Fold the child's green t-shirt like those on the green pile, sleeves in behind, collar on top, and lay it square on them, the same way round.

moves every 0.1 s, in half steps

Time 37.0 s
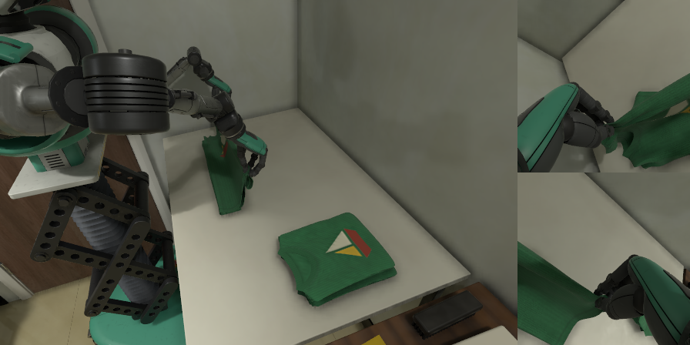C538 R480620413478597493592523531000t513539625i522551626m501550626r488547622l473549609e454529333 L449619512478597493408477469000t515463625i522448626m504450625r487453622l472451609e363604495

R463472487497500506500 L463472487497500506500
R463474487498500504500 L463476487
R461478487498500504500 L463478487499500504500
R461480487499500504500 L461480487499500504500
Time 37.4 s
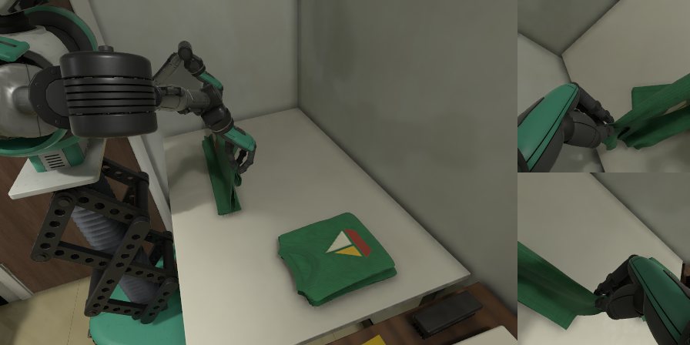C538 R472615410475597492592526531000t513539625i522551626m501550626r488547622l473549609e452526328 L442614509476597492409475469000t515463625i522448626m504450625r487453622l472451609e360605494

R463482487499500504500 L461482487499500504500
R463484487499500504500 L463484487498500504500
R463486487 L465486487
R465488487 L465488487499500504500
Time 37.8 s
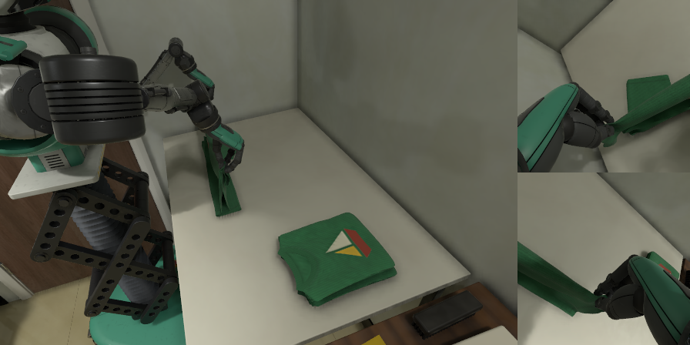C538 R464612407473596491591528531000t513539625i522551626m501550626r488547622l473549609e450526324 L434611507474596491409473469000t515463625i522448626m504450625r487453622l472451609e357606494

R467490490 L467490490
R471492490498500502500 L469490490e475496509
R473494490 L473492490e472494515
R479494491 L479494493e476492515
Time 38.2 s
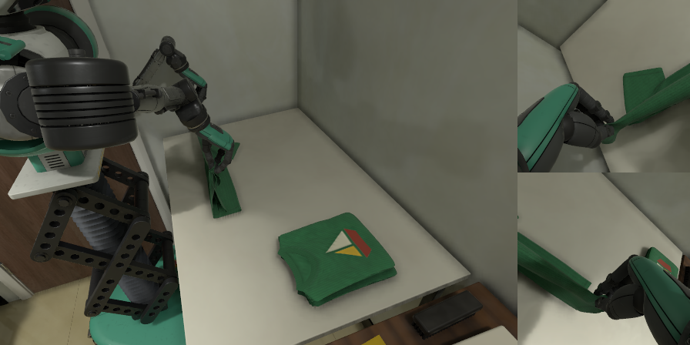C538 R458610405473596490591529530000t513539625i522551626m501550626r488547622l473549609e448525322 L428609504473596491409472469000t515463625i522448626m504450625r487453622l472451609e351605495

R486498496500500502500 L488498496498500502500
hold
R500500500
hold
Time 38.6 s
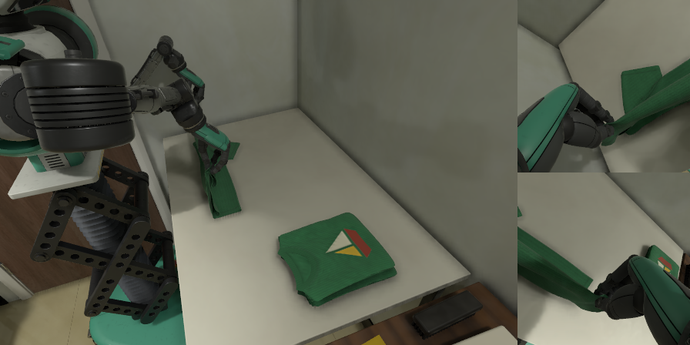C538 R456610405472596490591529530000t513539625i522551626m501550626r488547622l473549609e448525321 L426609504472596490410471469000t515463625i522448626m504450625r487453622l472451609e350605495

hold
hold
hold
hold
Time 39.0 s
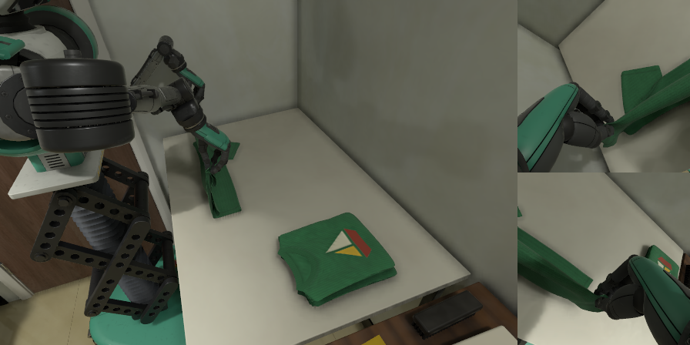C538 R456610405472596490591530530000t513539625i522551626m501550626r488547622l473549609e448525321 L426609504472596490410471469000t515463625i522448626m504450625r487453622l472451609e350605496

hold
hold
hold
hold
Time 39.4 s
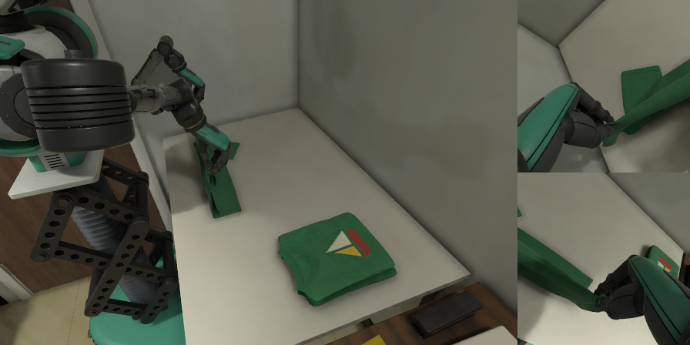C538 R456610405472596490591530530000t513539625i522551626m501550626r488547622l473549609e448525321 L426609504472596490410471469000t515463625i522448626m504450625r487453622l472451609e350605496

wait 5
R500506500 L500506500e493498507
R502512500 L502512500e486494512
R504516501 L504516502e484492514
R508514503 L506514503e488492513
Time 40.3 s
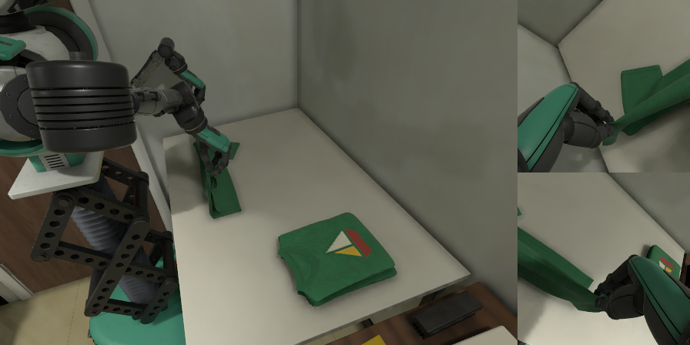C538 R457612405472596490591530530000t513539625i522551626m501550626r488547622l473549609e448526322 L427611504472596490410471469000t515463625i522448626m504450625r487453622l472451609e348604497

R510514503e506516503 L508514503
R512510504e504520499 L512510504
R514508504 L515506506
R518508504 L517506506500500502500
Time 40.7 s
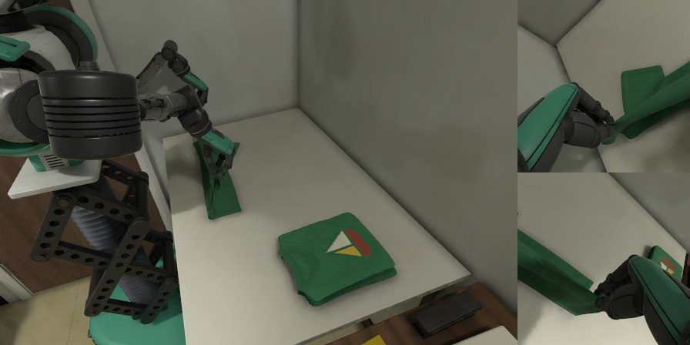C538 R459614406472595490591530530000t513539625i522551626m501550626r488547622l473549609e449529322 L429613505472596490410470469000t515463625i522448626m504450625r487453622l472451609e348603499

R521504507500500502500 L521504507
R523504509 L523506507
R523508509500500502500 L523506509500500502500
R521510507500500502500 L521506507
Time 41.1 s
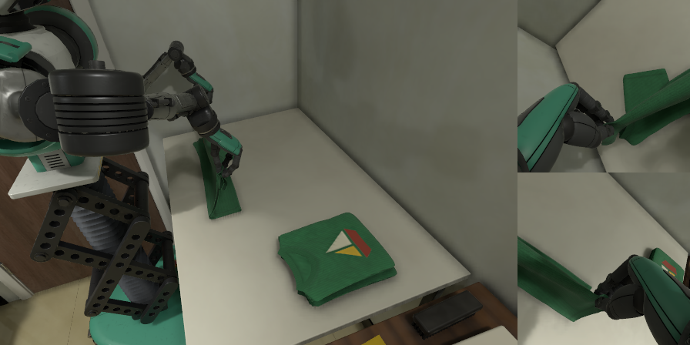C538 R463615407471595490590531530000t513539625i522551626m501550626r488547622l473549609e451529325 L433614506471595490410469469000t515463625i522448626m504450625r487453622l472451609e353603500

R521510507500500502500 L521506507
R523510507500500502500 L521506507
R521512507499500504500 L521508509498500502500
R521514507 L521510509
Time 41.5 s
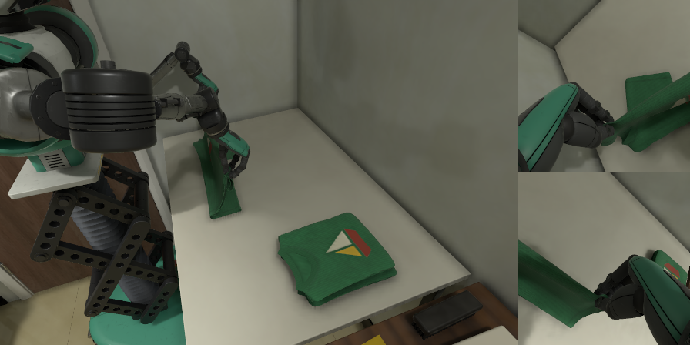C538 R468618409469594490589533530000t513539625i522551626m501550626r488547622l473549609e452530327 L438616508470595490410468469000t515463625i522448626m504450625r487453622l472451609e356602501

R521514507500500502500 L521512507
R521516507498500502500 L521512507
R519518507 L521514507500500502500
R517520506500500502500 L519516507
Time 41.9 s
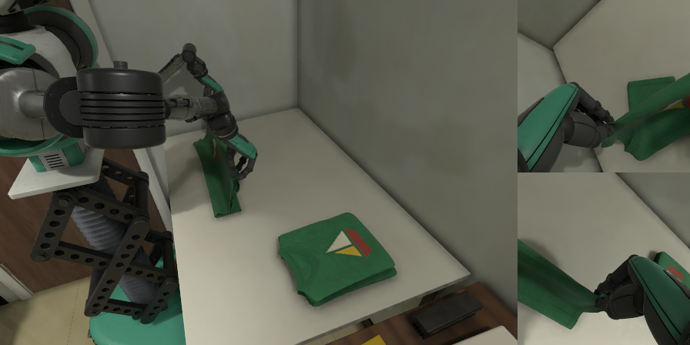C538 R472621410467594488589535530000t513539625i522551626m501550626r488547622l473549609e454532331 L442618509469594489411467470000t515463625i522448626m504450625r487453622l472451609e360602501

R517522506499500504500 L519520507
R517522506 L519522507500500500500
R517524506500500502500 L519522507
R518524504500500502500 L519520507500500500500
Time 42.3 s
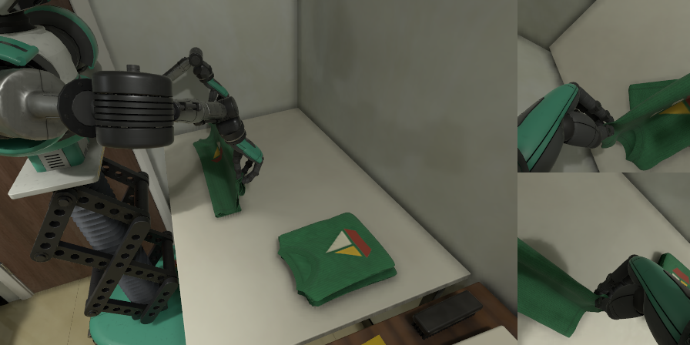C538 R476626411465593488588537530000t513539625i522551626m501550626r488547622l473549609e455534334 L446623511468594489411466470000t515463625i522448626m504450625r487453622l472451609e362602501

R516524504 L517522506
R516524504 L517524506
R515524506500500502500 L517524506
R515526506e507508521 L517522506
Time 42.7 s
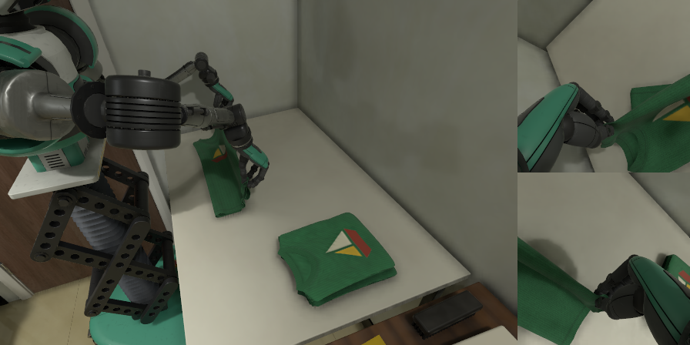C538 R479631412464592488587538530000t513539625i522551626m501550626r488547622l473549609e457537337 L450628512468594489411466470000t515463625i522448626m504450625r487453622l472451609e365601500

R515524506 L515522506
R514526504500500500500 L515524506
R512526504500500502500 L515526506
R514526504 L516526504
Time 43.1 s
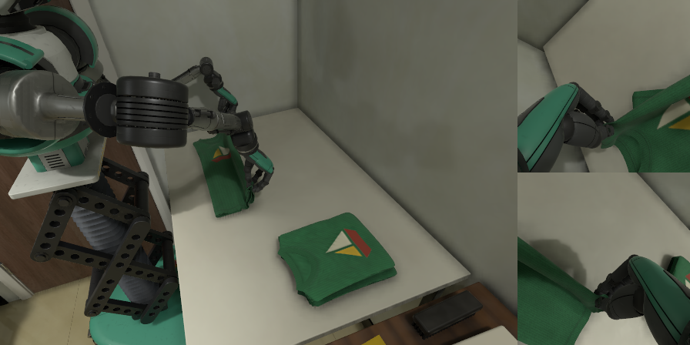C538 R482637413462592487587540530000t513539625i522551626m501550626r488547622l473549609e458539340 L453633513468594489411466470000t515463625i522448626m504450625r487453622l472451609e366601500

R514522504500500502500 L515526506
R514522504 L515524506
R517518506 L513522506
R519516507 L515522506
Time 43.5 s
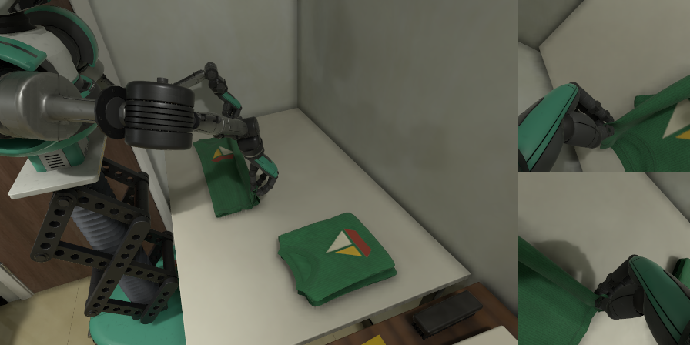C538 R485641414461591487586541530000t513539625i522551626m501550626r488547622l473549609e459542344 L456638514468594489411466470000t515463625i522448626m504450625r487453622l472451609e369601499

R521512507 L515520506
R521512507 L518518504
R523512507 L518518504
R521510507 L517516506
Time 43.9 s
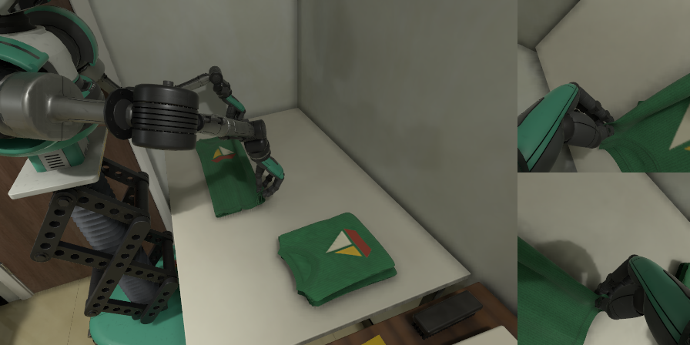C538 R489644416461591487586541530000t513539625i522551626m501550626r488547622l473549609e459544347 L460642515468594489411466470000t515463625i522448626m504450625r487453622l472451609e371601499

R521510509 L515514506
R519510507 L513514506
R516512504 L512514504
R514510504 L512514504
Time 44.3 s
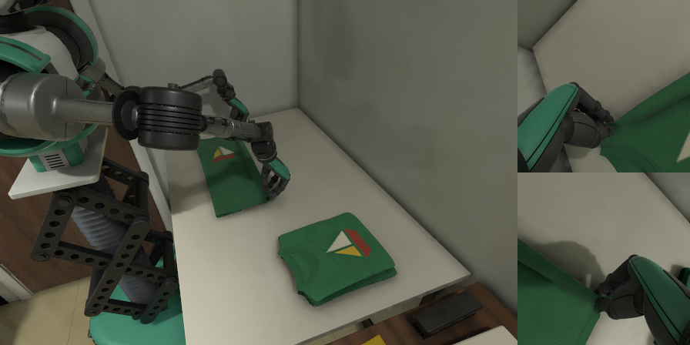C538 R493646417461591487586541530000t513539625i522551626m501550626r488547622l473549609e459546350 L463645517468594489411466470000t515463625i522448626m504450625r487453622l472451609e374600498

R514512504 L512514504
R514512504 L510514503
R512512504 L510512503
R508510503 L508510503
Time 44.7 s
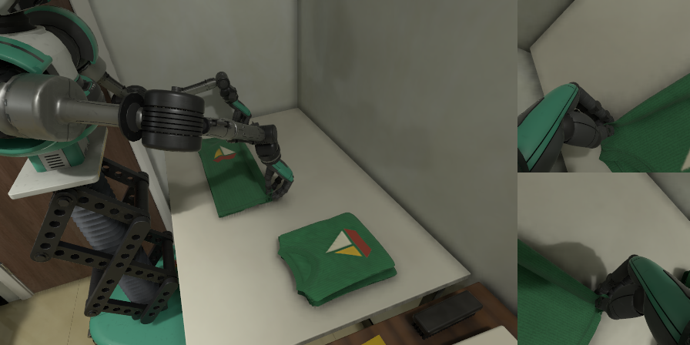C538 R495648418461591487586541530000t513539625i522551626m501550626r488547622l473549609e459549352 L465648517468594489411466470000t515463625i522448626m504450625r487453622l472451609e376599498

R504506501 L506504503
R502502500
hold
L498500500
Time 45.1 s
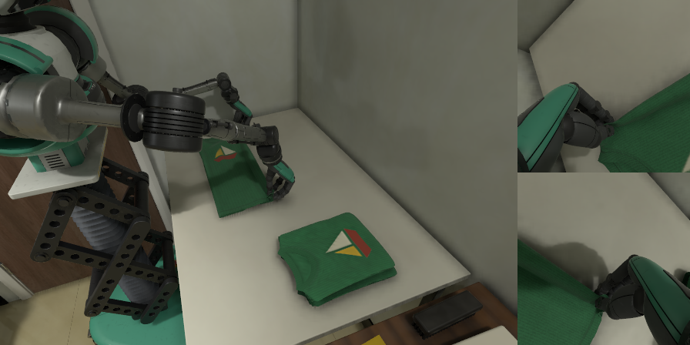C538 R496649418461591487586541530000t513539625i522551626m501550626r488547622l473549609e459549353 L466649518468594489411466470000t515463625i522448626m504450625r487453622l472451609e377599498

hold
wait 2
R500498500t507539479i497477489m504488494l500501500 L502498500t505462480m501510495
R502496500t505525488i498490495m502497497r500504500l497508502 L502496500t502476489i498510495m500500498r499491501l498492502
R504494501t502494499i500514501m501517500r497527503l497525502 L504494501t500504498i499485501m500486500r498476502l497476502
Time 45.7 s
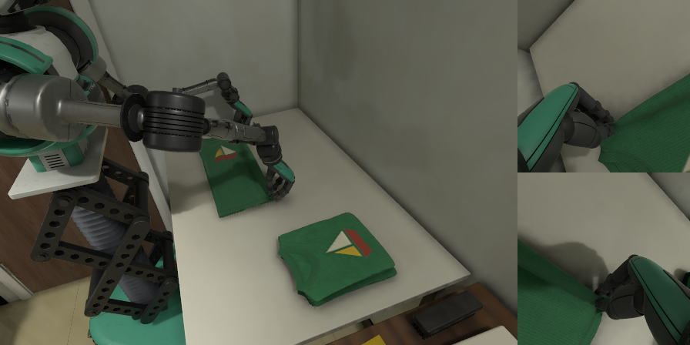C538 R496649418462591487586540530000t513539625i521551626m501550626r488547622l472551610e459549353 L466648518468594489411466470000t515462625i522448626m504449626r487451622l471449610e377599498

R504494501t502473500i500530500m502535501r499534501l499533500 L504494502t499527500i500468500m500468500r498467501l500467500
R504494501t502467500i500530499m500531500 L504494502t500533501i499474500m500471500r500473499
R504494502i500522499m502517499r502510498l501513498 L504494501t500525500i499480498m500482499r502486498l502486498
R504494502500500498500t500490499i500508499m502506498r501507498l502507499 L504492501500500498500t500509499i499493498m500493499r502494498l502493498
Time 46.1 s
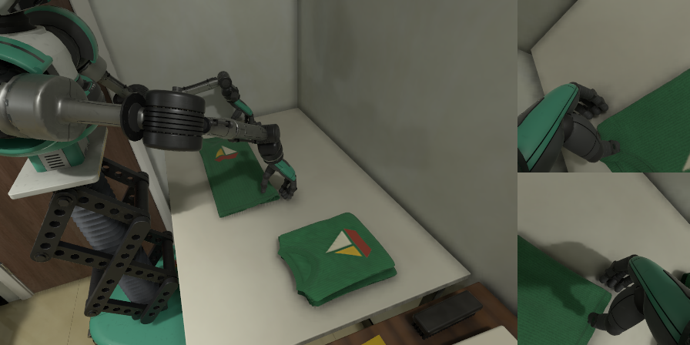C538 R497648418462591487586540530057t515511624i521583626m503583626r487580623l471583610e460549353 L467647518468594489411466470057t515490625i521419626m504417625r486418622l471417610e378599498

R504492502501500496500t500498500 L504492501501500496500i500497499m500498500r501497499
R504490501501500494500m500501500 L504490502501500496500
R504488501501500494500 L504490502502500496500t500499500
R502486500503500492500 L502486500503500494500
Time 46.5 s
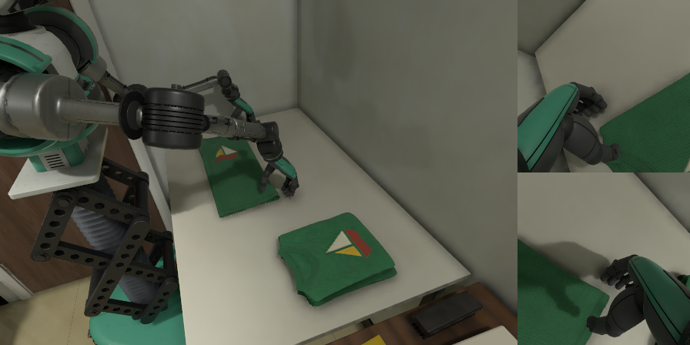C538 R498646419465593488588537530061t515509624i521584625m504585625r487585621l472587610e460547353 L468646518470595490410469469061t515491624i521416625m504415625r487415621l472413609e378599498

R500482500503500490500 L500484500503500490500
R498478498504500486500 L500478500504500488500
R496474499506500485500 L498474498504500486500
R492468501507502481500e499472478 L497466496506502485500
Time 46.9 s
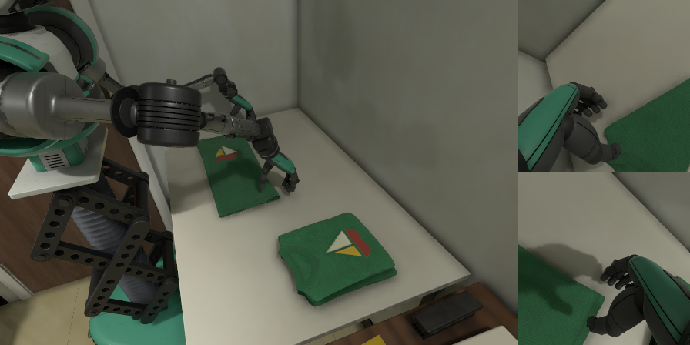C538 R499642419473596491591528531061t515509624i521584625m504585625r487585621l472587610e459544349 L468642518478597492408476469060t515491624i521416625m504415625r487415621l473413609e374600499

R488464502507506479500 L495464493506504483500
R481460506507510479500 L498462488506508483500
R477462509507512479500 L496462481505512480500
R470464514505516478500 L497464475505516480500
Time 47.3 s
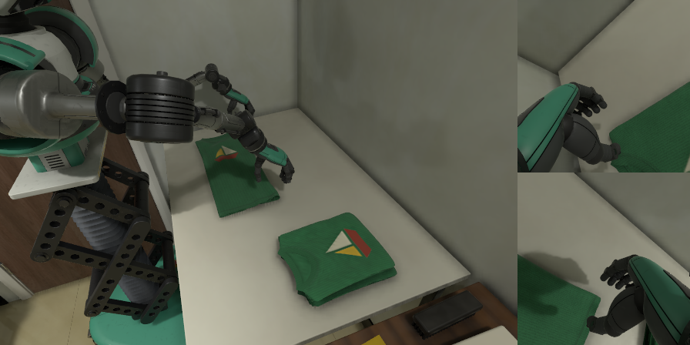C538 R496635420488599497596512526061t515509624i521584625m504585625r487585621l472587610e459539344 L468634516490599497404490473060t515491624i521416625m504415625r487415621l473413609e368602499

R465470518505518478500 L496468471504520482500
R461476521504522484500 L498476467502522488500
R463484519503522492500 L500482470501522492500
R476492513501514496500 L501492480501514496500
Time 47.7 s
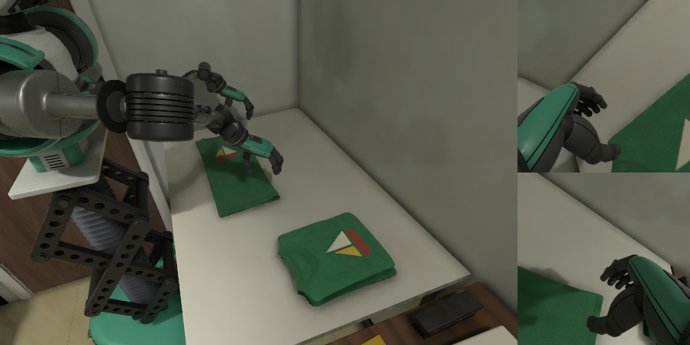C538 R489630424499600500599500513061t515509624i521584625m504585625r487585621l472587610e459539346 L468629510499600500401499487060t515491624i521416625m504415625r487415621l473413609e363603499

R491496505 L501496490
hold
R500500500500500502500
hold
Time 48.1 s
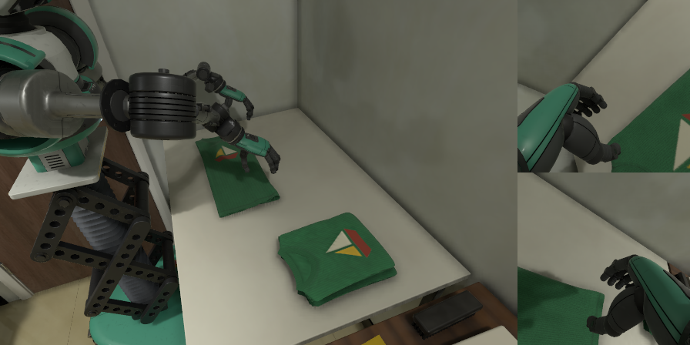C538 R488629425500600500599500510061t515509624i521584625m504585625r487585621l472587610e459540347 L468629509500600500401500490060t515491624i521416625m504415625r487415621l473413609e363603499

hold
R489500505500508500500 L503500494498506500500
R481500508502514500500 L504500486498514500500
R472500511502518500500 L506498483498518500500
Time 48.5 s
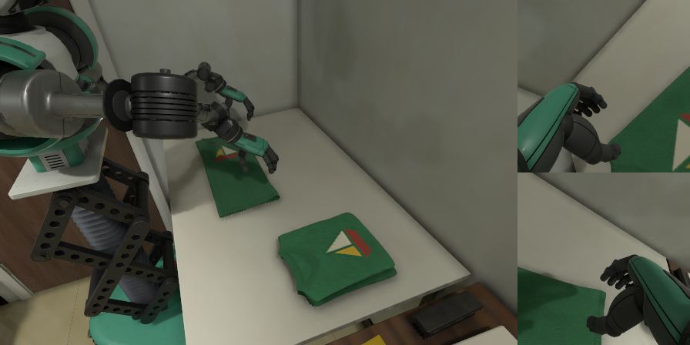C538 R486629426500600501600500505061t515509624i521584625m504585625r487585621l472587610e460540348 L468629507500600499400500494060t515491624i521416625m504415625r487415621l473413609e363603499

R470500512502520500500 L507498479498520500500
R466500514502522500500 L507500475498524500500
R464500515502524500500 L508502473496526499500
R461500517502526500500 L508500473496528499500
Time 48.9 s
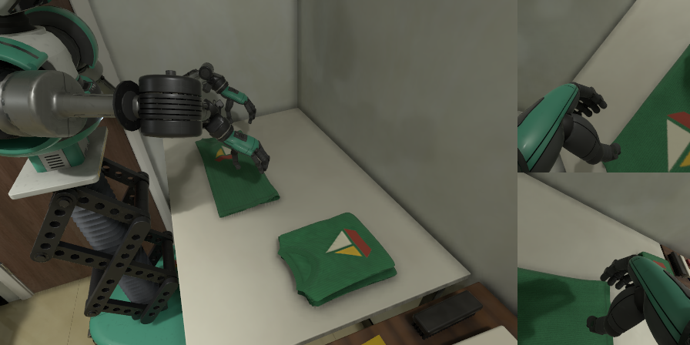C538 R480629428500600502600500490061t515509624i521584625m504585625r487585621l472587610e460543353 L470629503500600498401500510060t515491624i521416625m504415625r487415621l473413609e365602500

R461500519502528500500 L508500471496528499500
R459500519502528500500 L508500469498530502500
R459500521502528500500 L510500467496532501500
R459502521504530501500 L511500465496534501500
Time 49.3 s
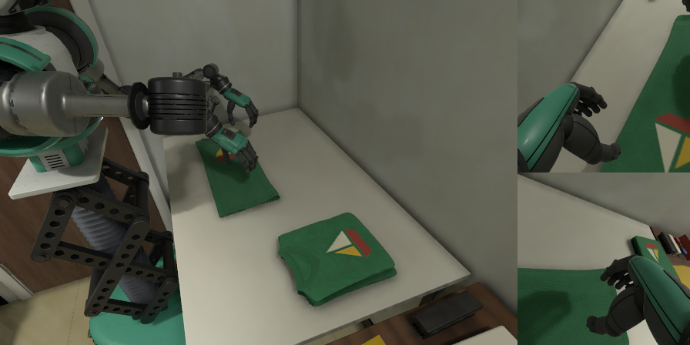C538 R471629432501600504596500471061t515509624i521584625m504585625r487585621l472587610e460546361 L472629496498600496405500531060t515491624i521416625m504415625r487415621l473413609e369600502

R459502523504530499500 L511500465496536499500
R459502523502528498500 L511500463496536499500
R461502523502528498500 L509502463496536501500
R460504525502528498500 L509504463498538502500
